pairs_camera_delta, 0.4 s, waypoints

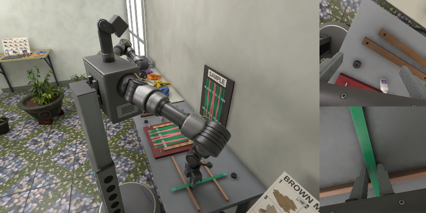R 179 422 1014, 3 86 50, 29 47 -83, 18. L -142 -70 1564, 3 86 51, 82 -31 48, 110. Base. Camera 908, -3 -86 -51

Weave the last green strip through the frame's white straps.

R: position x=+0 y=-7 z=-2 rotation rx=+0.0 ry=+0.0 rz=+0.0 grip=-1 | L: position x=+0 y=+0 z=+0 rotation rx=+0.0 ry=-0.1 rz=-0.2 | base forward=+0 left=+0 turn_left=+0.0
